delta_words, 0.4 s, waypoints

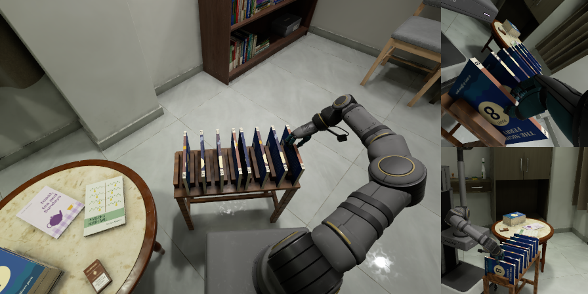R 280 637 480, -10 99 -1, -99 -10 -9, 13, tips 12 26 105, 20 52 105, 6 53 105. Base. Camera 1234, 0 80 60, 100 0 0

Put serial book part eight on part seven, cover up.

R left 2 tipright 1 close 13t500503500i500497500m500497500 B500500500
